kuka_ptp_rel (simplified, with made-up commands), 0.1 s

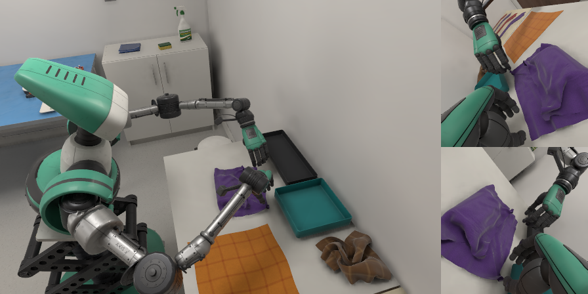R joints 95 55 -63 92 97 -66 -51, 644 -190 67, 30 -4 -95, 20 98 2, 29, tips 15 25 124, 21 69 125, 4 69 125, -13 70 122, -28 72 109. L joints 105 19 -71 61 101 -71 -56, 678 -7 64, 17 -3 -99, 1 100 -3, 32, tips 15 -23 125, 21 -70 125, 4 -70 125, -13 -71 122, -28 -73 109. Torso joints 87. Base. Camera 391 -791 802, 15 77 -63, 97 -24 -5

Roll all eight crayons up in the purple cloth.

R: PTP_REL {A1 -0.31, A2 0.10, A3 0.04, A4 0.03, A5 -0.19, A6 0.54, A7 -0.38}
R: GRIP(29.4)
L: PTP_REL {A1 -0.07, A2 -0.42, A3 -0.01, A4 -0.76, A5 0.05, A6 -0.07, A7 -0.07}
L: GRIP(31.6)
